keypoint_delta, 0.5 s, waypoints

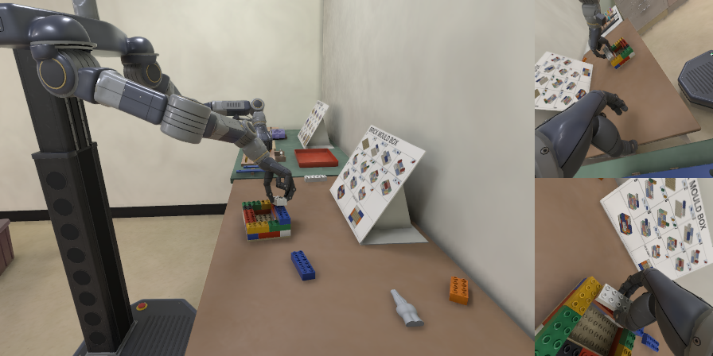R 25 387 931, -1 95 -31, 98 7 19, 26, tips 15 25 124, 24 66 125, 6 66 125, -10 40 58, -21 40 53. L -46 358 1343, 0 100 0, -21 0 98, 58, tips 15 -10 125, 24 -83 126, 7 -83 125, -10 -40 66, -21 -39 59. Base. Camera 465, -1 32 95, 100 3 0

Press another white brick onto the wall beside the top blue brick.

R500488500514503506485501500t502517495i499491498m499491497r500502498l500501499 L500500500499500504501500496t500500500i500500500m500500500r500500500l501500500 B500500500
